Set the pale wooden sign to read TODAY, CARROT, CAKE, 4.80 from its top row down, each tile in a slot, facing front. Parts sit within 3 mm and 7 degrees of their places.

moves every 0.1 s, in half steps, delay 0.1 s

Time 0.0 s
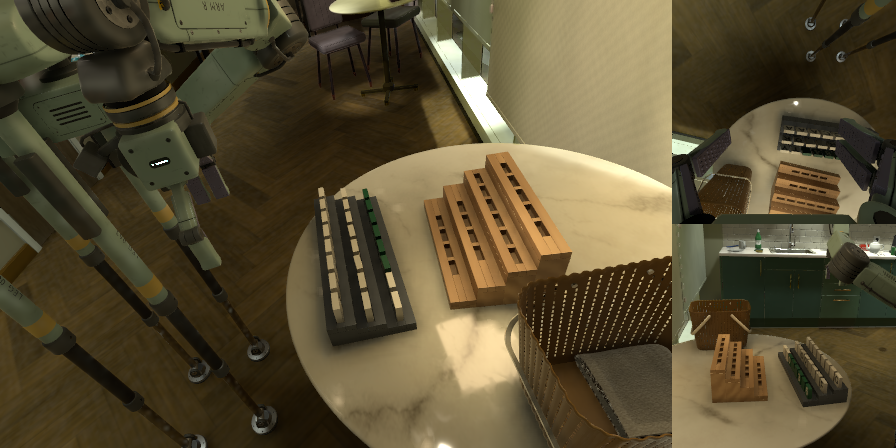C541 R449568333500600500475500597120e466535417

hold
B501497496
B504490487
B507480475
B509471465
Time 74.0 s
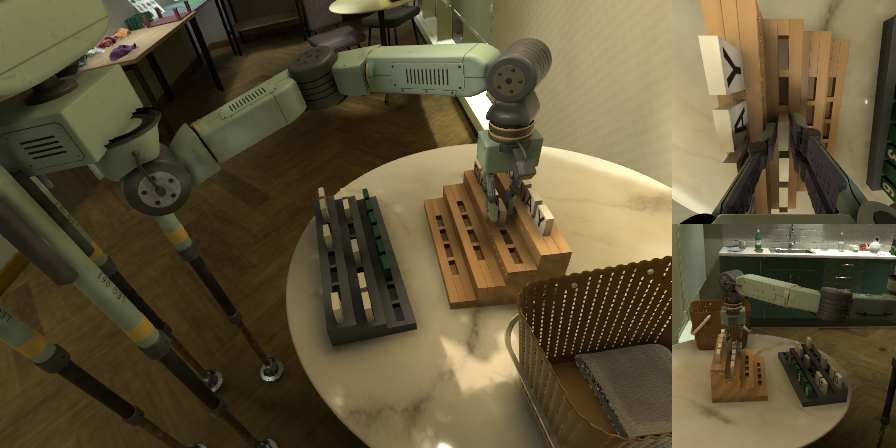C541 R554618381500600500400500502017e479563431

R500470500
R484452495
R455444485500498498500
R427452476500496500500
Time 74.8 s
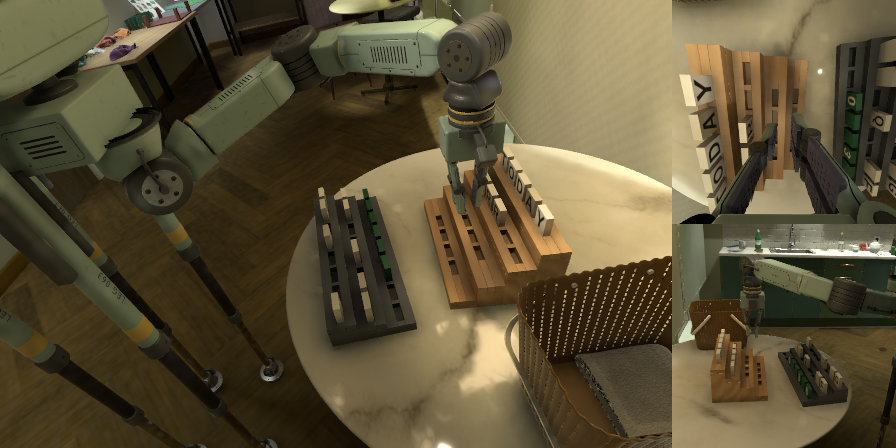C541 R531605373501600500400501498017e470554441

R396496464500494502500
R394496462500494502500
R394494464500494502500
R398502464498494502500
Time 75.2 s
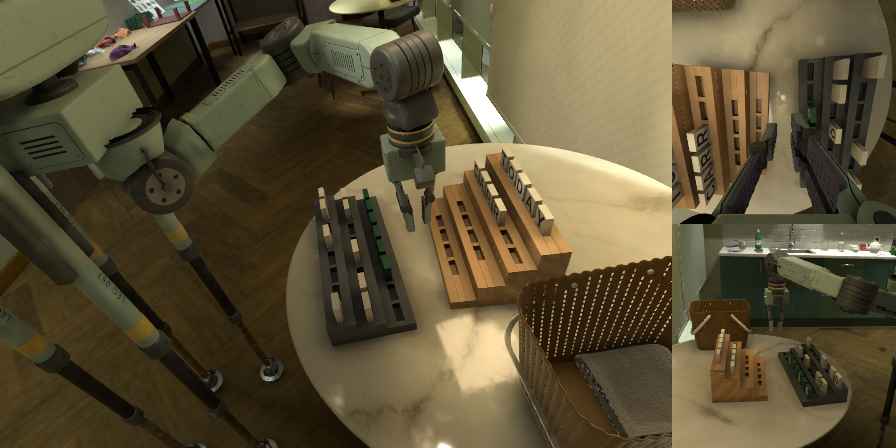C541 R509604365501600501400501494017e466551445

R398516464498494502500
R415540471
R437570478500498504500
R465578486500498504500
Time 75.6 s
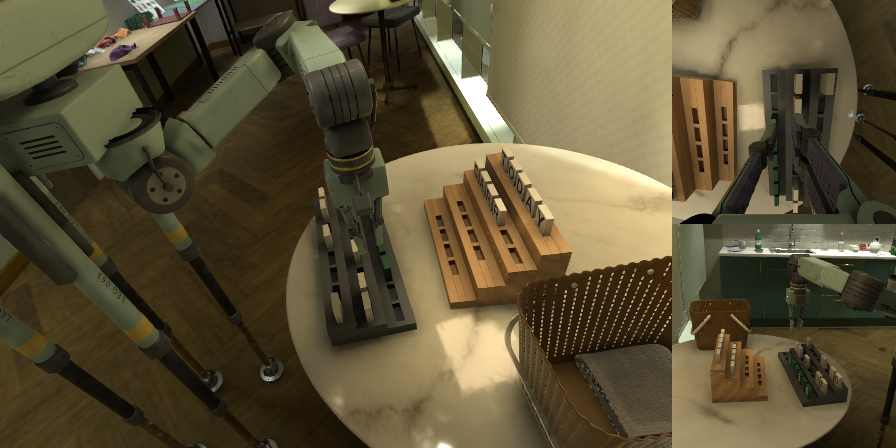C541 R490610359501600500400501490017e465551446

R486562493
R496538498
hold
R500502500
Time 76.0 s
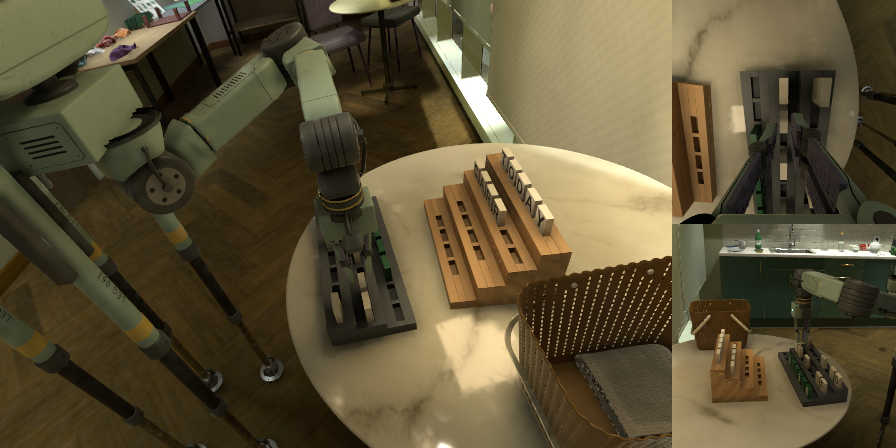C541 R487621358500600500401500489017e467555445

hold
hold
R500524500500500500507
R500546502
R500550500
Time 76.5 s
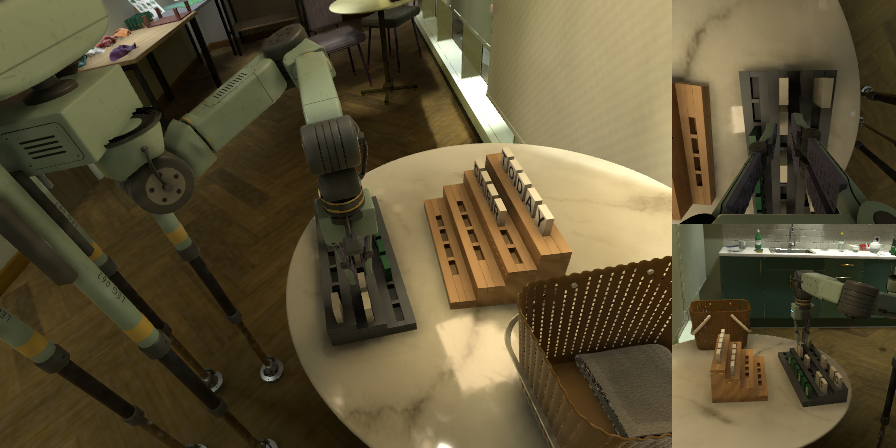C541 R487625358500600500401500489020e467557446

R500536500
R500520500
hold
hold
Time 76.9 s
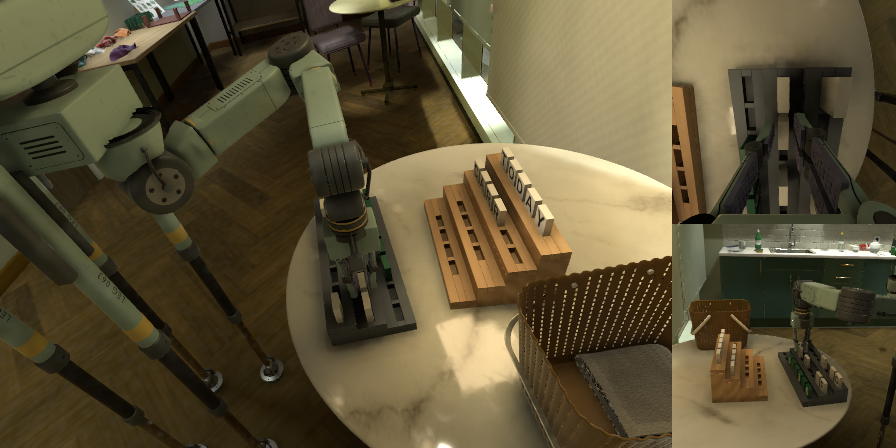C541 R487631358500600500401500489024e468560446

hold
hold
R500500500500500500476
hold
hold
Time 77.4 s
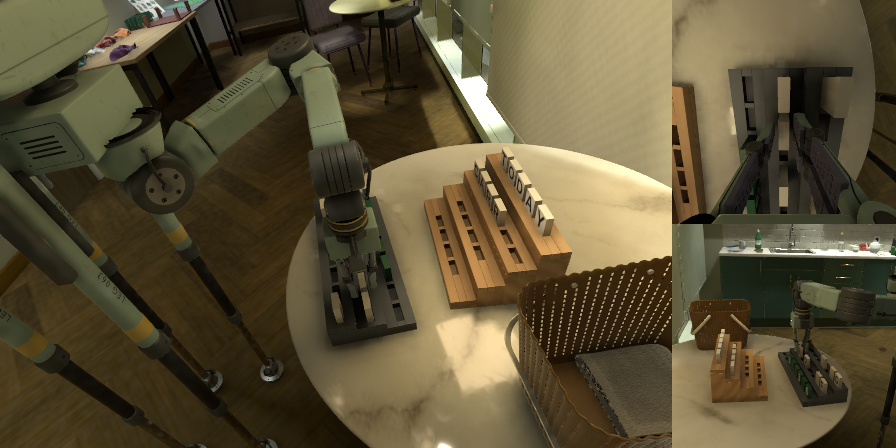C541 R487631358500600500401500489018e468560446

hold
hold
hold
hold
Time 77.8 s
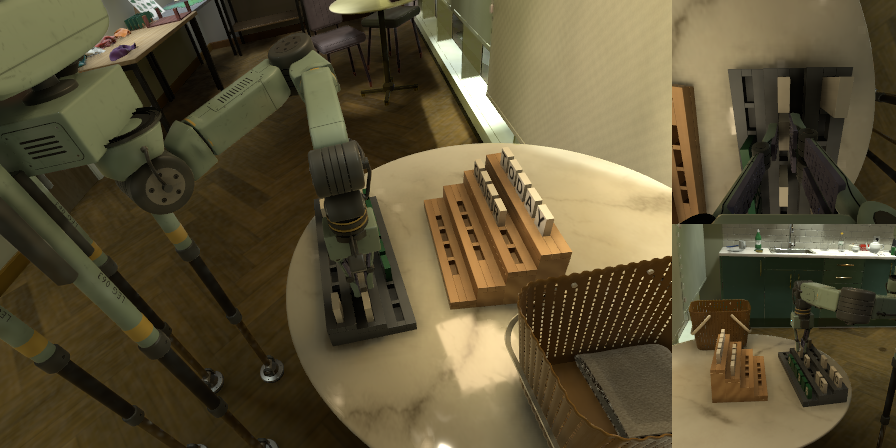C541 R487631358500600500401500489011e468560446

hold
R500480500
R504458500
R528442506
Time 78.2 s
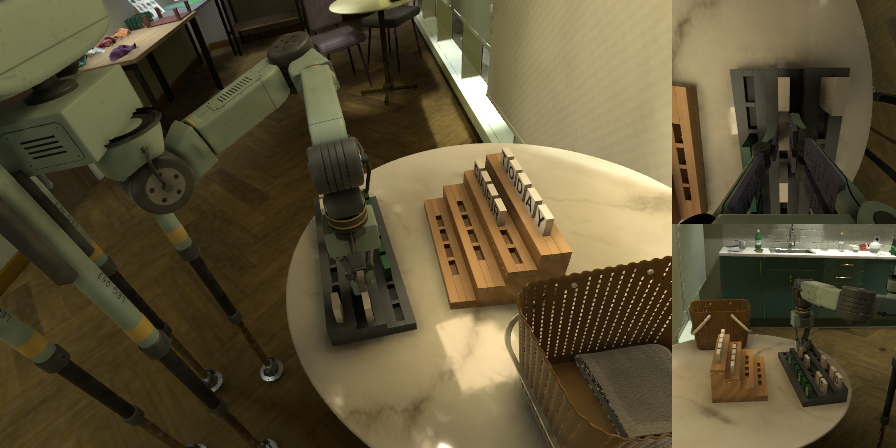C541 R487627358500600500401500489011e467558446

R558436509500502500500
R581442515500504500500
R593454515500506500500
R599460516500506498500
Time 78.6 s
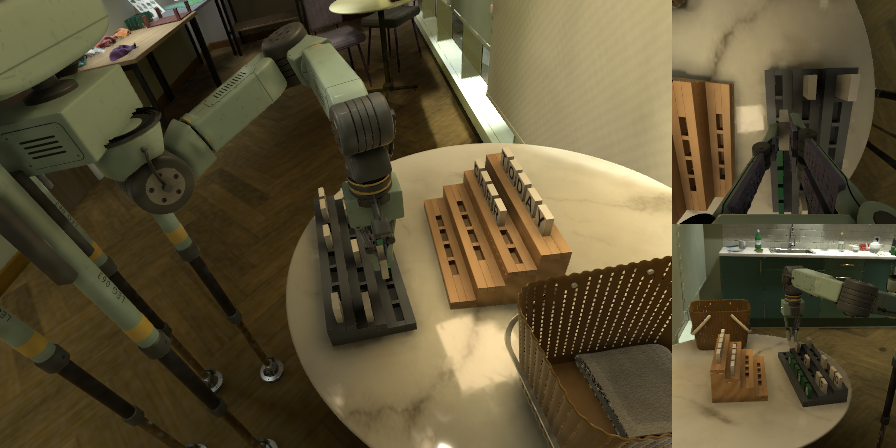C541 R503615361499600500400499492011e468554444

R599464516500506498500
R601462518500506498500
R601464518500506498500
R601464518
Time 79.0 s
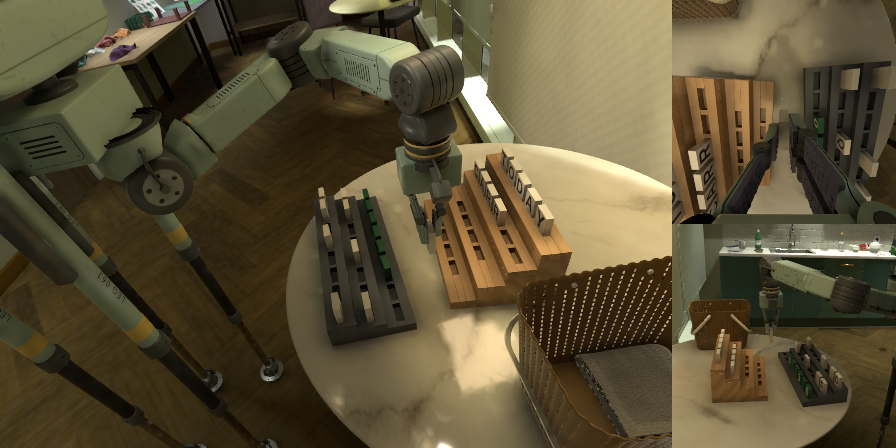C541 R524607364499600499400499497011e472553438

R601466518502504498500
R605472518502506498500
R601488516502506498500
R581528513500504498500
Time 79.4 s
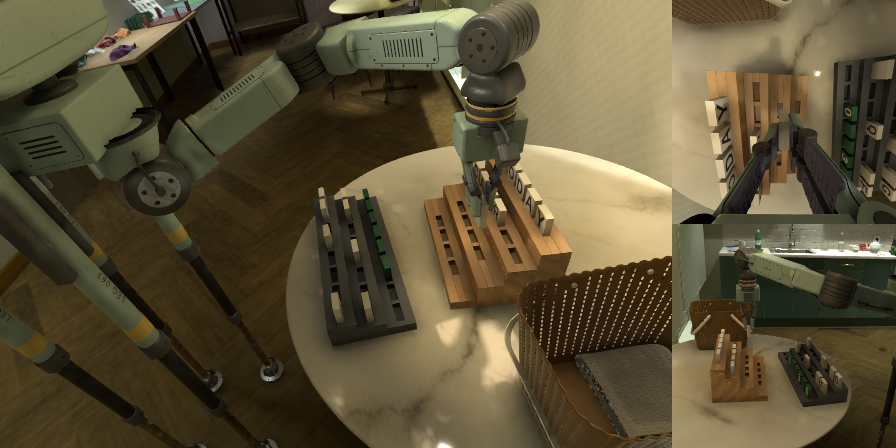C541 R546601368498600500400498500011e479553426

R558562509500504496500
R532564506
R510544501
R500522500
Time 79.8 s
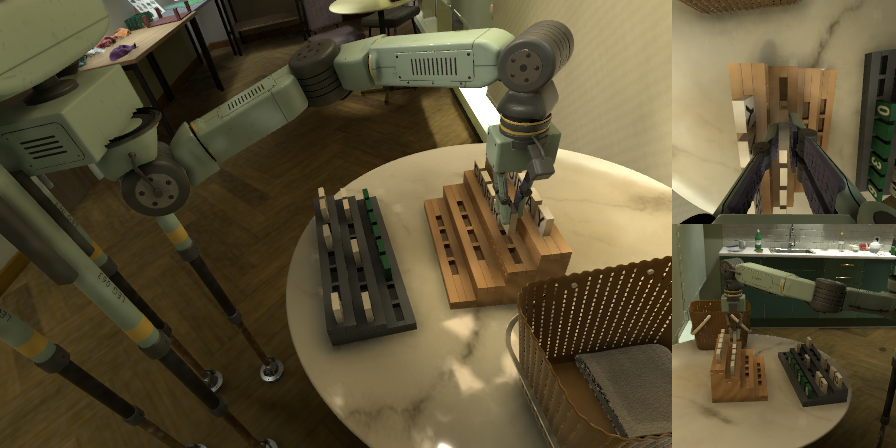C541 R554612369500600500400500502011e482559423

R500508500
hold
hold
R500510500
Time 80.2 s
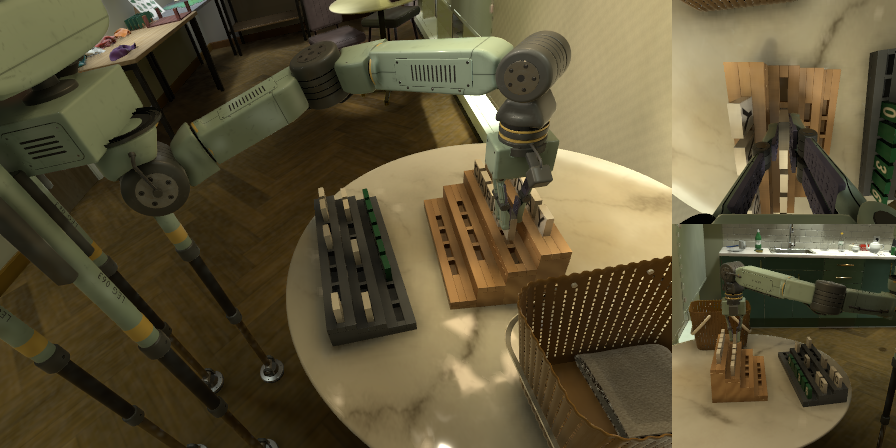C541 R554613369500600500400500502011e482560423

R500520502
R500528502
R500524500
R498516500
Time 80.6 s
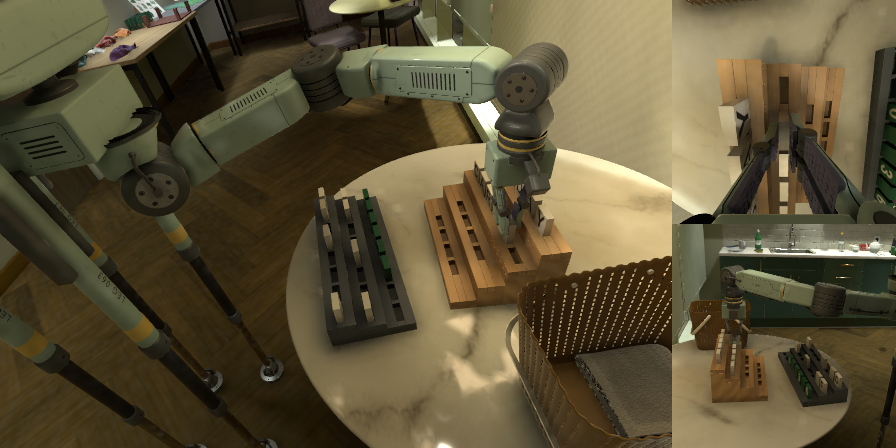C541 R554618369500600500400500502011e482562424

hold
R500502500
hold
R500502500500500500510
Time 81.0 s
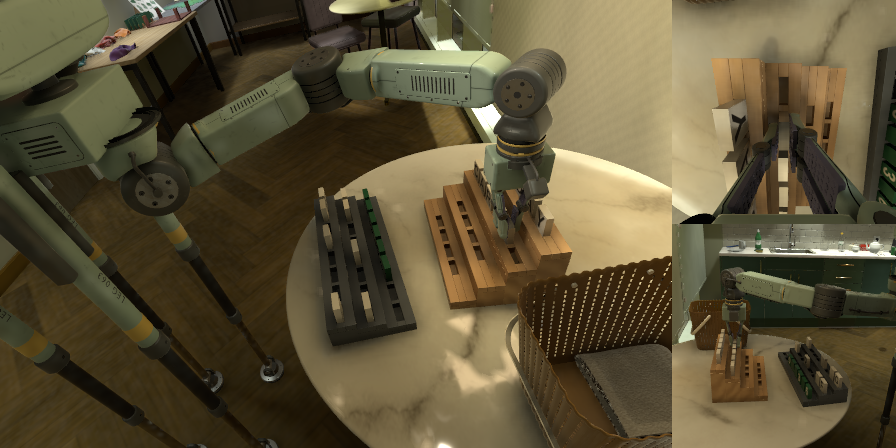C541 R554618369500600500400500502011e482562424

R500502500500500500506
hold
hold
R500496500
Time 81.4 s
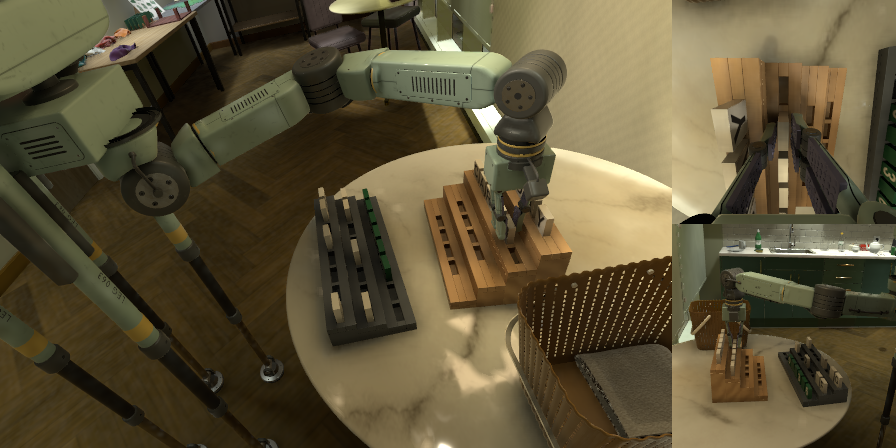C541 R554619369500600500400500502017e482563424

R500478500
R496458504
R471446518500498500500
R444446535500496500500
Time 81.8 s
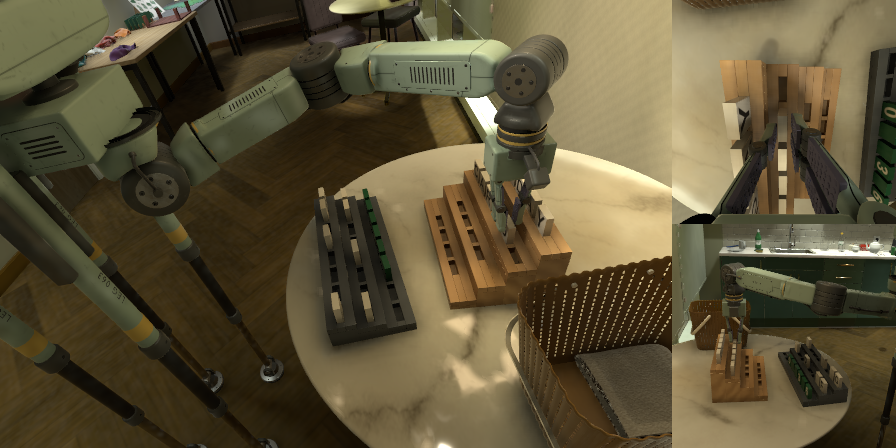C541 R551611371500600500400500501017e480559426

R421460550500496500500
R407480559500496502500
R400492563500496502500
R402494561500494502500
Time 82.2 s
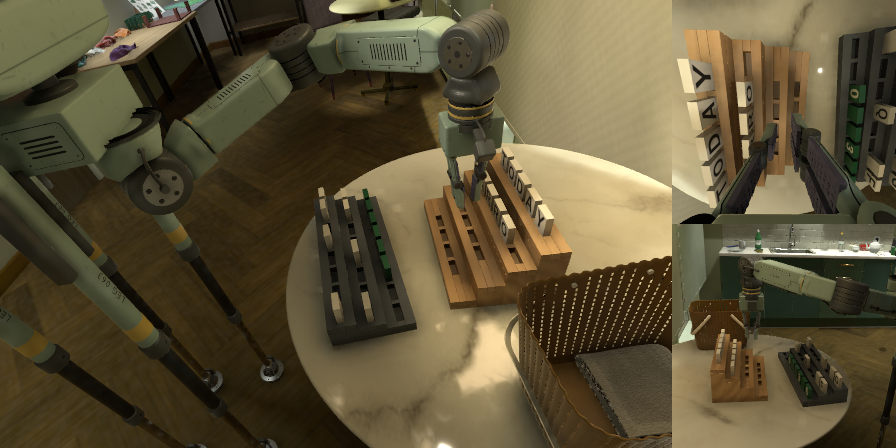C541 R533606382501600500400501498017e467554444

R400494561500494502500e423500580
R400496563500496502500
R400496563500496502500
R400496563500494504500
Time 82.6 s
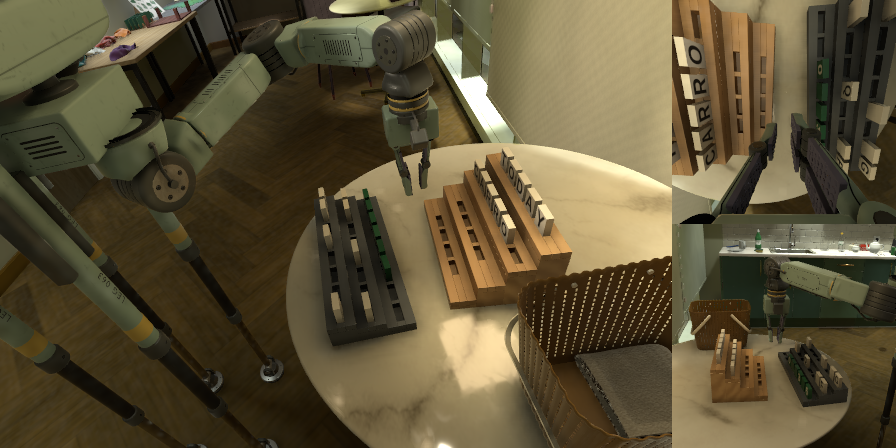C541 R512604395501600500400501495017e450554460

R400496561500494504500
R402498561500496502500
R402508561500496502500
R411524555500496502500
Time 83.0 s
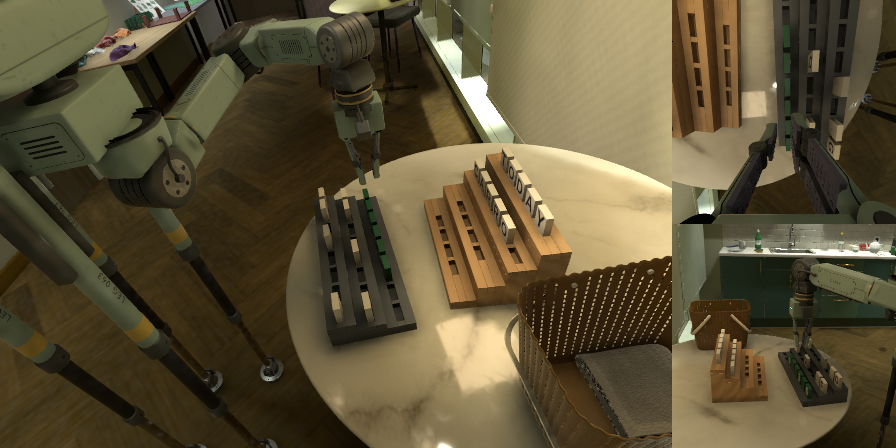C541 R491604408501600500400501491017e428555472

R429554544500496502500
R452578529
R475576515
R490556503
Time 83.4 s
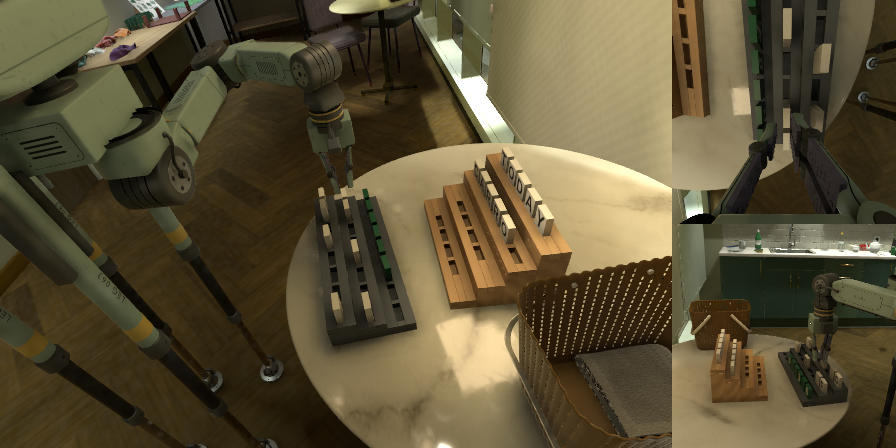C541 R481618415501600500401500490017e415564477

R498528500
hold
hold
hold
hold
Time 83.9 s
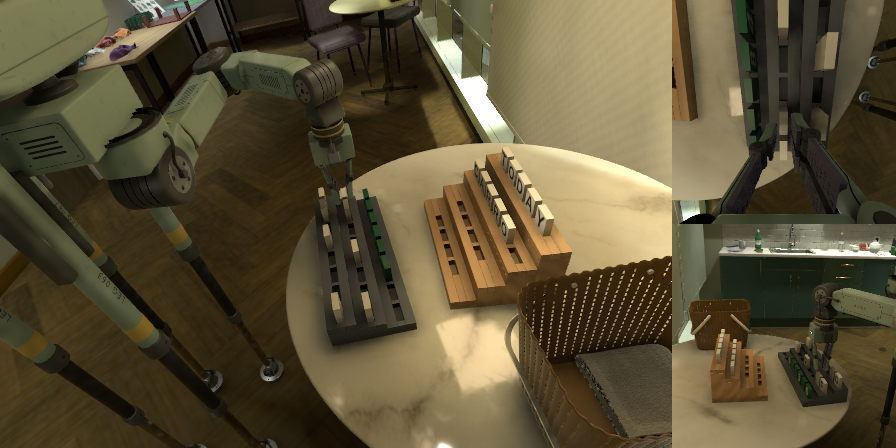C541 R480621415500600500401500490017e415565477

R500524502500500500507
R502546502
R500548500
R500536500
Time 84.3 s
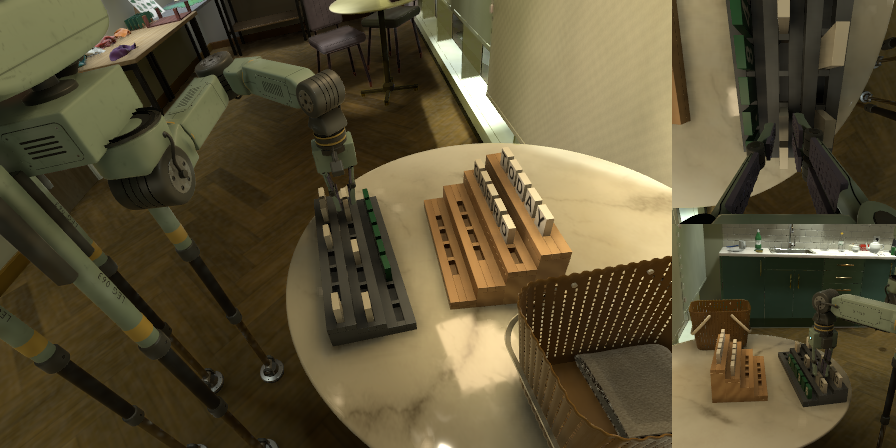C541 R481629415500600500401500490024e415569478

R500520500
hold
hold
hold
R500500500500498500476
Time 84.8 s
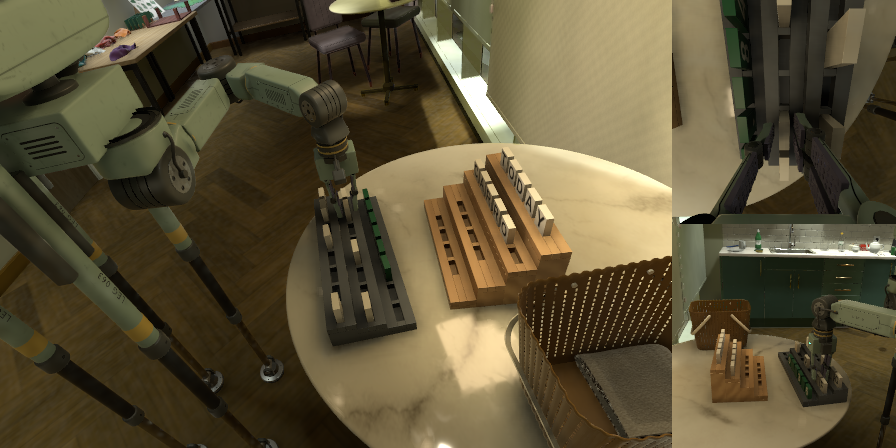C541 R481631415500600500401500490024e415570478

hold
hold
hold
hold
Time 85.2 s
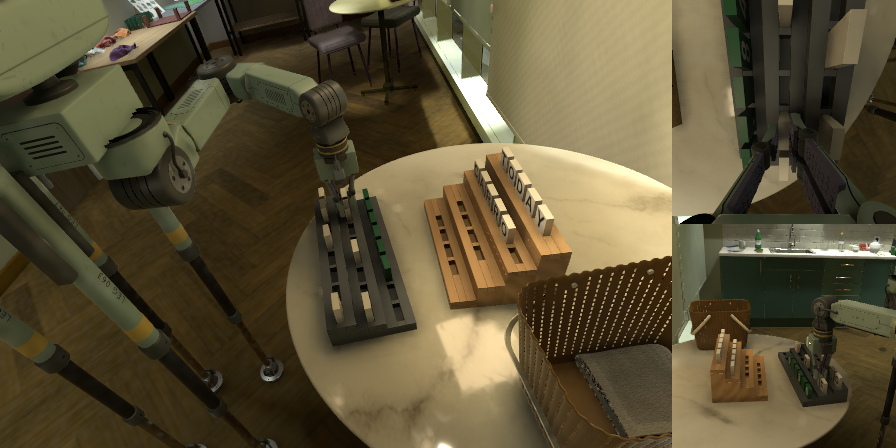C541 R481631415500600500401500489012e415570478

hold
hold
hold
R500480500
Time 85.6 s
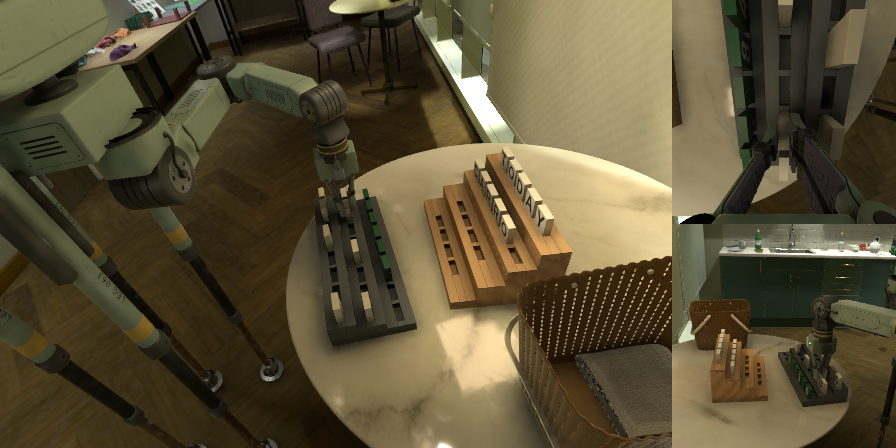C541 R481631415500600500401500489011e415570478

R504458496
R523444481500502500500
R548440463
R569448446500504502500
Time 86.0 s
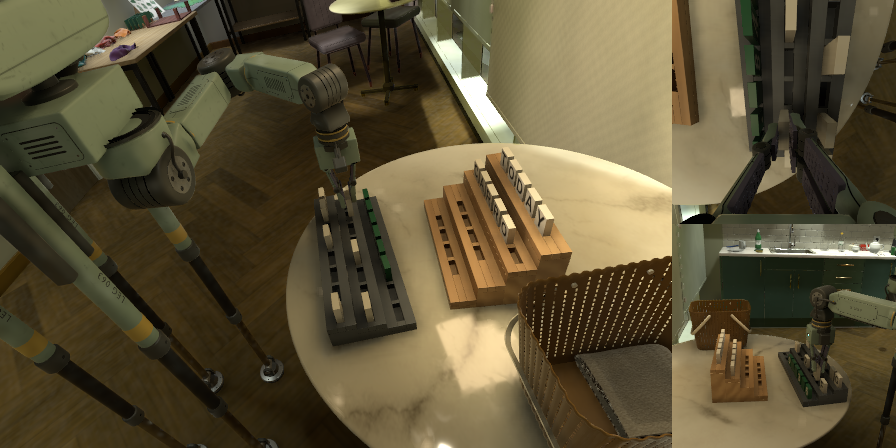C541 R486620411500600500401500490011e422564475

R577462440502504500500
R584468435500504498500
R584470433500504498500
R582470434500504498500
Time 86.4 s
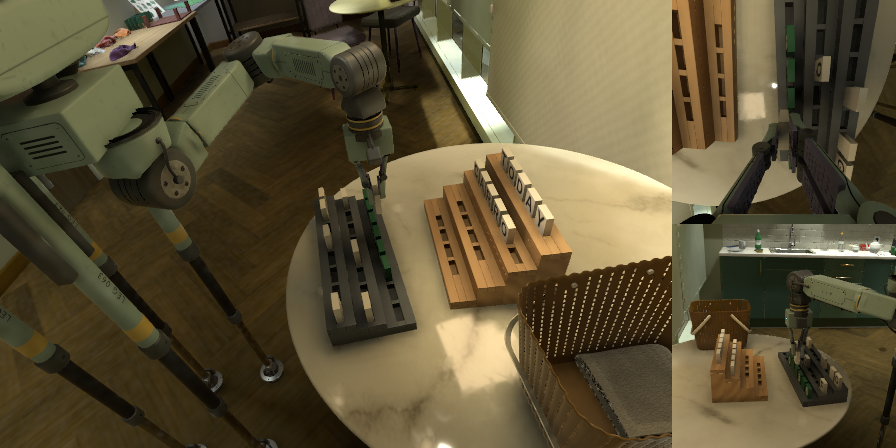C541 R503612397499600500400499493011e444558465

R584470435500504498500
R586470435498506498500
R586472435
R584472435500504498500
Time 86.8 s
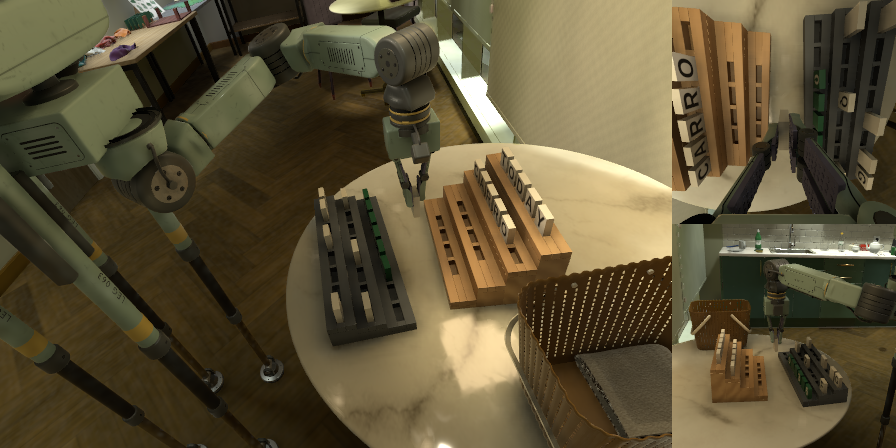C541 R521606383499600499400499496011e462555451

R582472436500504498500
R584470437500504498500
R584472437500504498500
R586482435500504498500
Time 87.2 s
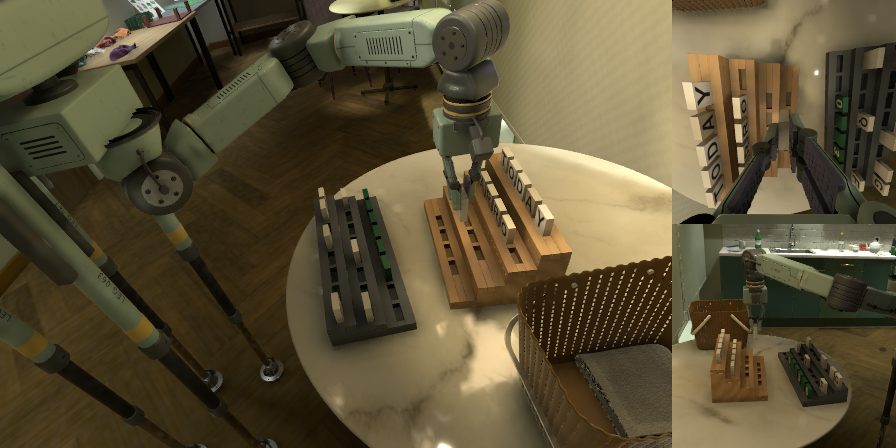C541 R539599369499600499400499499011e475553432

R584500437500504496500
R565536454502504496500
R544570470
R523574485
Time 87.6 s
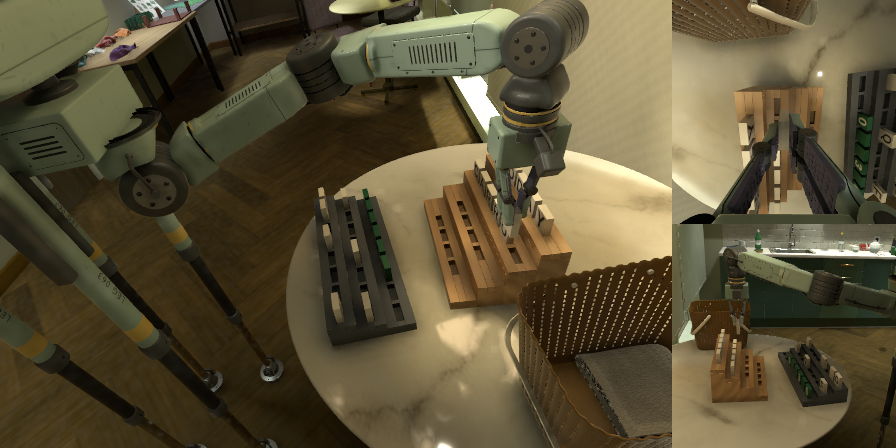C541 R552606358499600500400499502011e484557415

R508554496
R502528502
hold
R500502502
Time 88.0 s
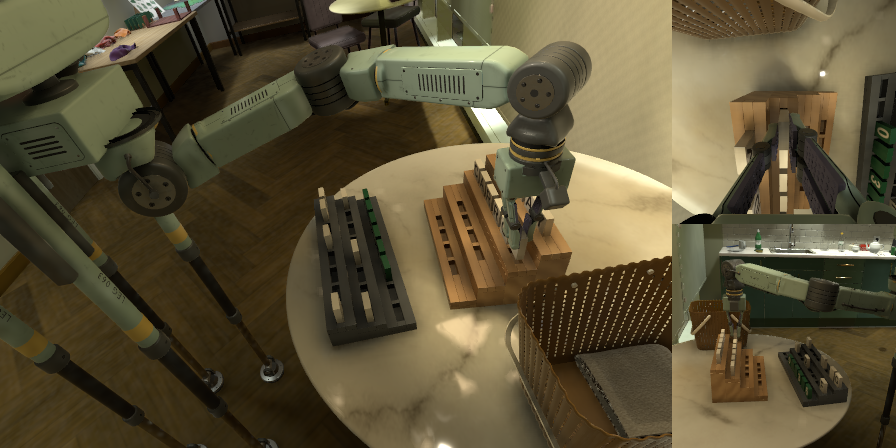C541 R554613357500600500400500502011e484560415

hold
R500502500
R500510502
R500520502
R500524502
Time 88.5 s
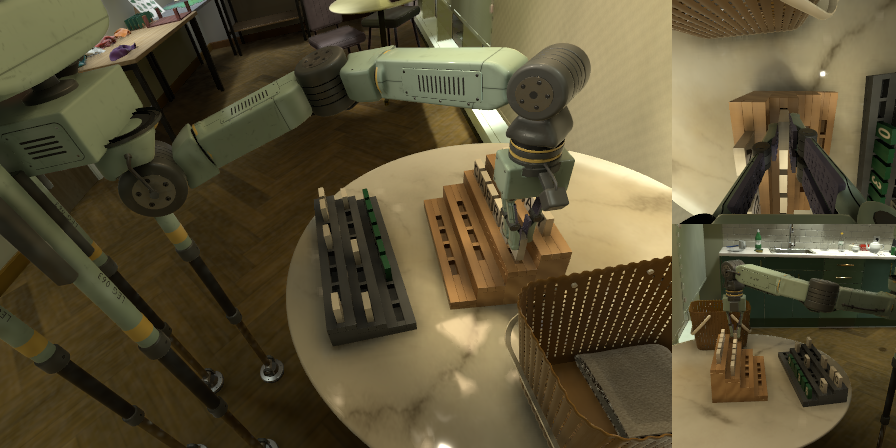C541 R553614358500600500400500502011e484561416

R500524500
R500516500
hold
hold
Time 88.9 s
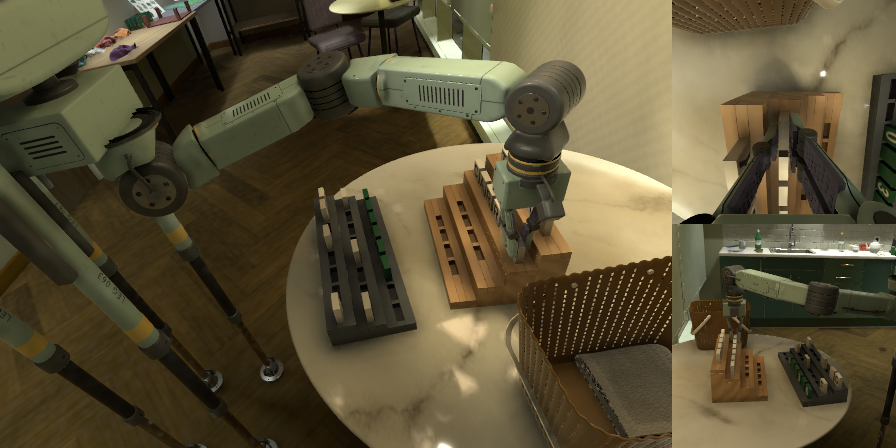C541 R553618358500600500400500502011e485563416

R500502500500500500510
R500502500500500500506
hold
hold
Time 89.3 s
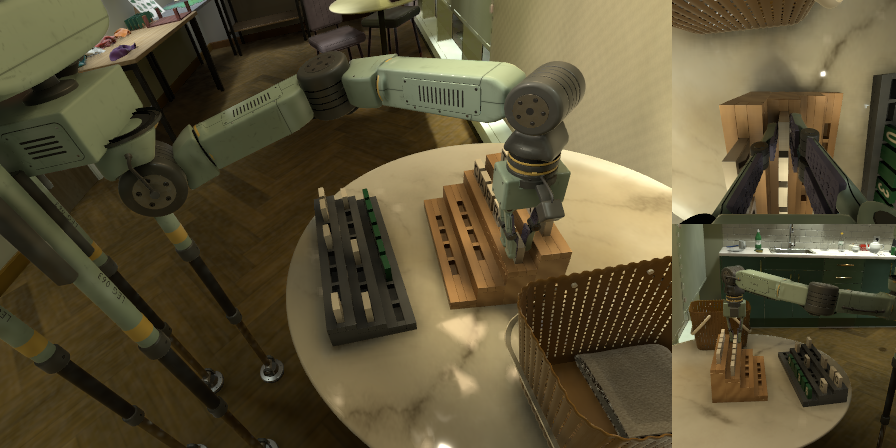C541 R553619358500600500400500501017e485563416

R500488500
R500470500
R486454505
R461444514
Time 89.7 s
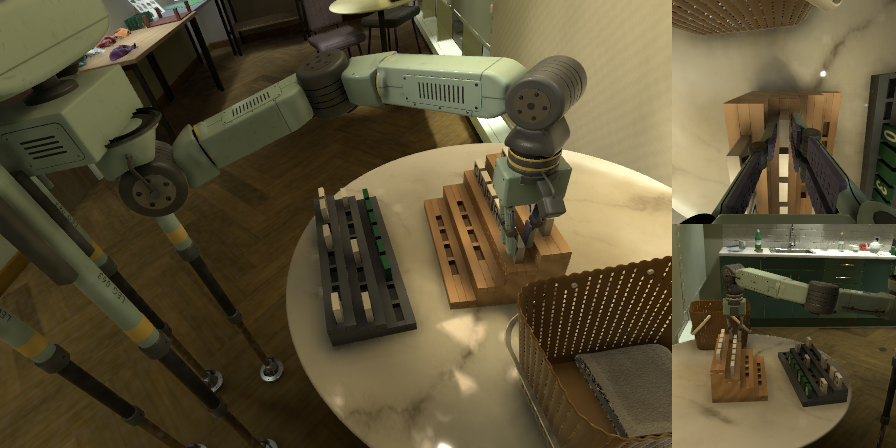C541 R553614358500600500400500502017e484560417

R436450527500498500500
R416468533500496502500
R406482539500496502500
R402490539500496502500
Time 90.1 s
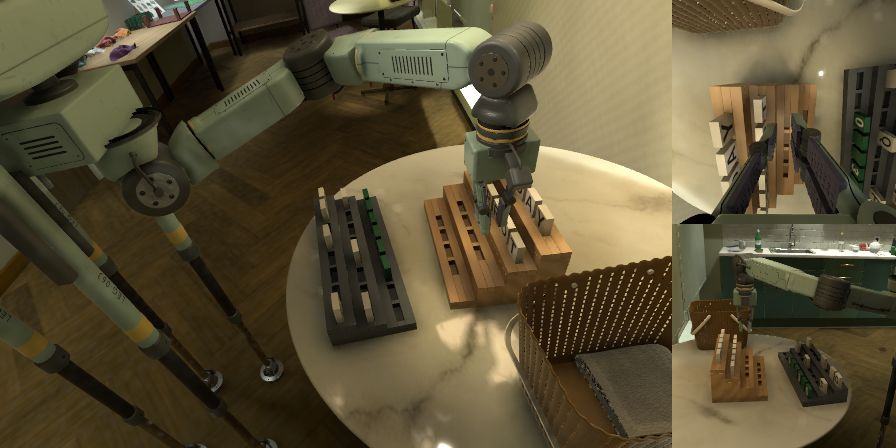C541 R539606364501600500400501500017e476554432

R400492540500494502500
R400494538
R402494539500496502500
R400494538500494502500e440500565
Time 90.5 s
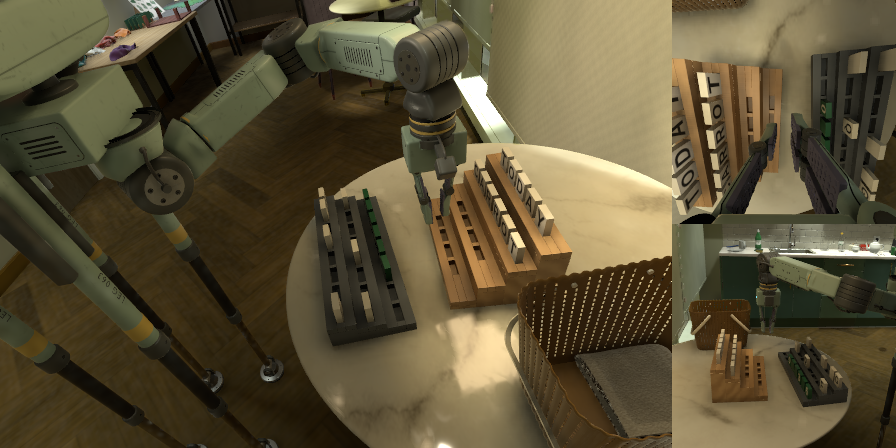C541 R518604372501600500400501497017e464552447

R400492540
R402494539500496504500
R400494538500496504500
R400494538500496502500
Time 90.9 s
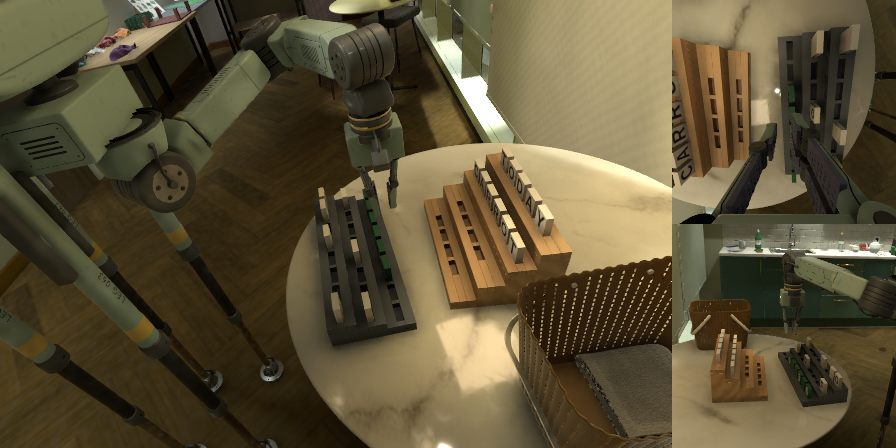C541 R496602380501600500400501493017e449551460

R402500539500494502500
R404514537
R420540530500496504500
R445568521
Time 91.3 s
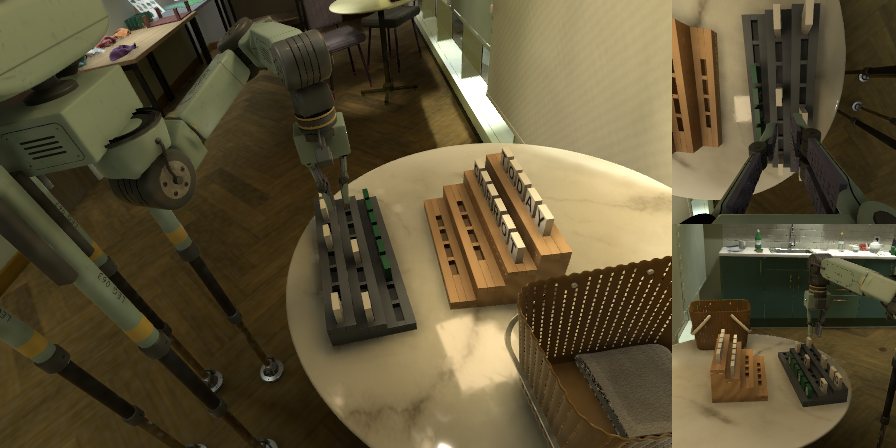C541 R476604388501600500400501490017e434554469

R469572512
R486554505
R496528502
R500510500
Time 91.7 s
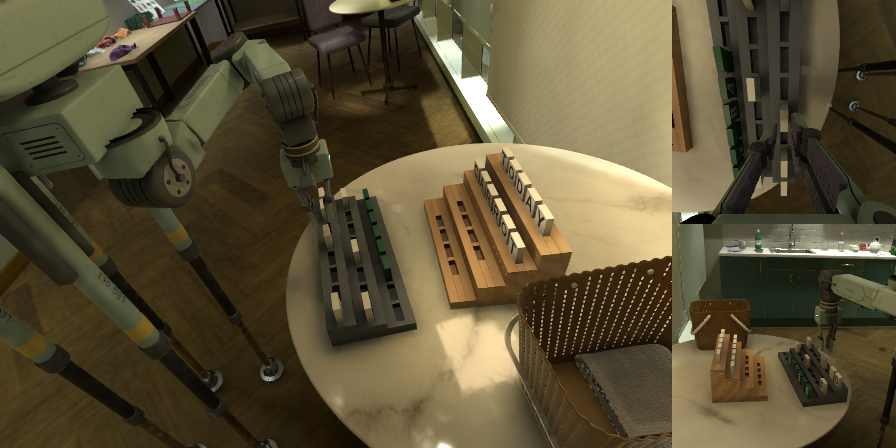C541 R470617390500600500401500489017e431560472

hold
R500500500
hold
hold
R500524500500500500507
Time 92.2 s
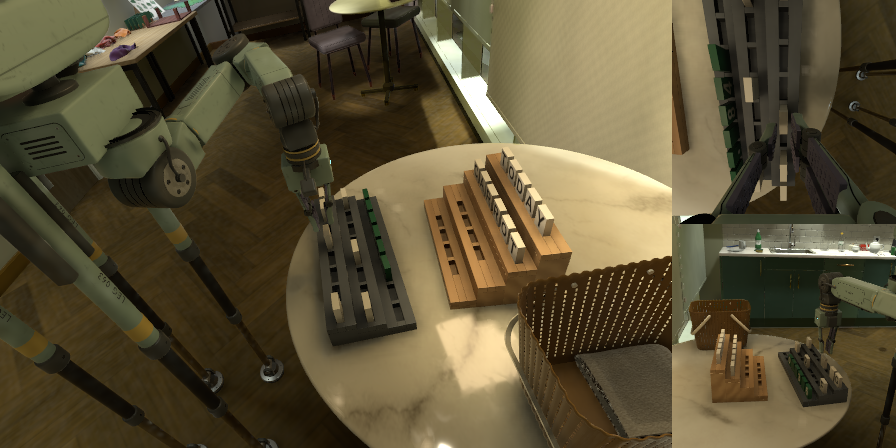C541 R470617390500600500401500489017e431560472

R500546500
R500548500
R500536500
R500518500
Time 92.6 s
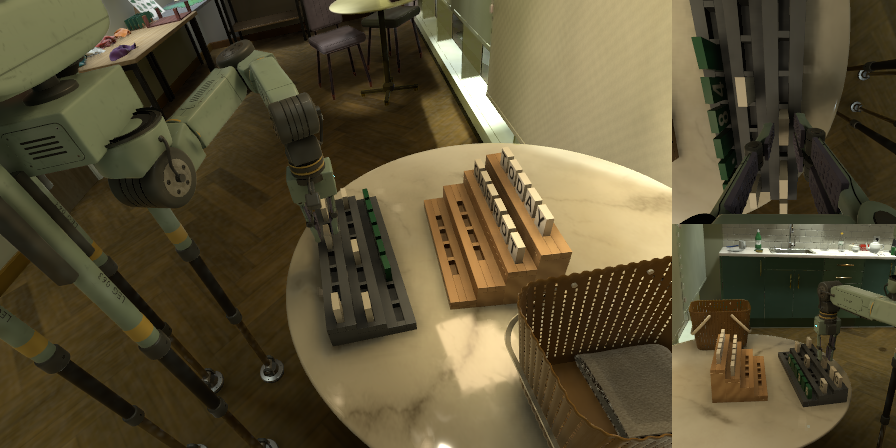C541 R470626391499600500401499489024e432564472

R500506500
hold
hold
R500500500500500500476
hold
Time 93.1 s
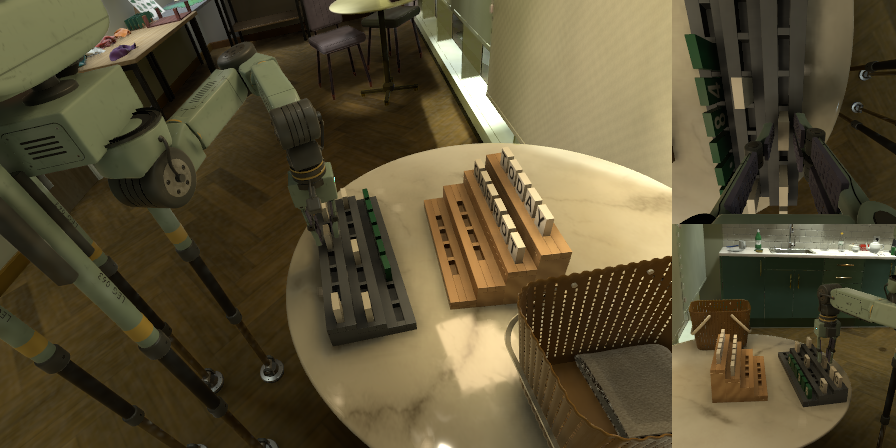C541 R470627390500600500401500489024e432564472

hold
hold
hold
hold
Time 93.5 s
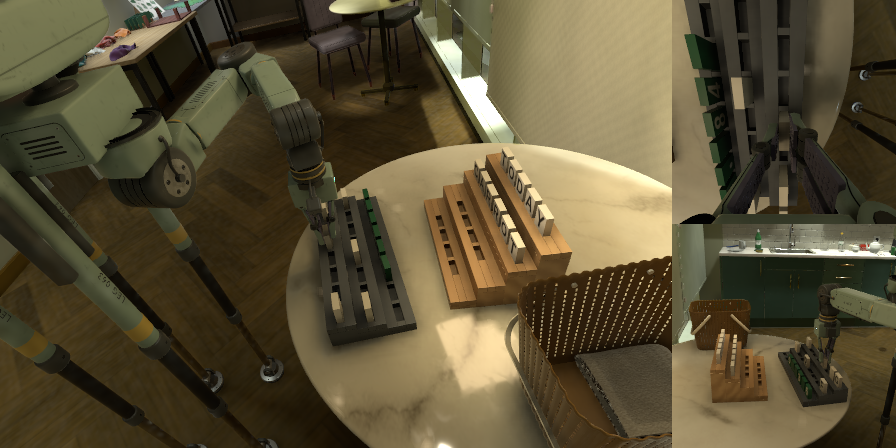C541 R470627390500600500401500489012e432564472

hold
hold
R500478500
R506458502
